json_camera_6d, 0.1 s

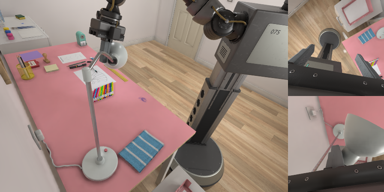R -144 -132 554, -27 88 38, 61 -15 78, 0. L 503 -173 352, -11 75 65, -99 -12 -2, 110. Camera 732, 11 -75 -65
{"right": {"position": [-0.144, -0.132, 0.554], "rotation": [-0.742, -0.446, 0.501, 0.613, -0.149, 0.776], "gripper": 0.000}, "left": {"position": [0.503, -0.173, 0.352], "rotation": [-0.062, 0.646, -0.761, -0.992, -0.122, -0.023], "gripper": 0.110}}

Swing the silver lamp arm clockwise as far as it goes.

{"right": {"position": [-0.104, -0.121, 0.549], "rotation": [-0.686, -0.482, 0.545, 0.672, -0.131, 0.729], "gripper": 0.000}, "left": {"position": [0.503, -0.173, 0.352], "rotation": [-0.062, 0.646, -0.761, -0.992, -0.123, -0.023], "gripper": 0.110}}
